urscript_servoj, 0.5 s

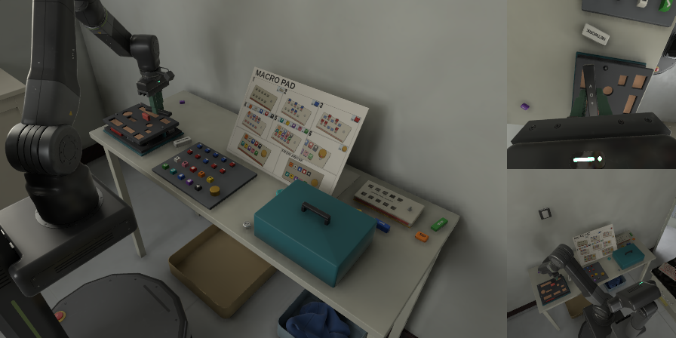R joints -35 44 89 0 47 110, 503 226 107, 0 -1 -100, -97 -26 1, 19. Torso joints 450. Base. Camera -122 -829 759, 57 54 -62, 68 -73 -1
servoj([-0.6053, 0.7712, 1.5507, -0.0082, 0.8268, 1.9185])
rq_move(211)
set_torso([0.450])
set_base([0.000, 0.000, 0.0000])

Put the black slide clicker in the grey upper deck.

servoj([-0.7199, 0.8658, 1.3787, -0.0028, 0.8974, 2.2475])
rq_move(254)
set_base([0.000, 0.000, -0.0001])
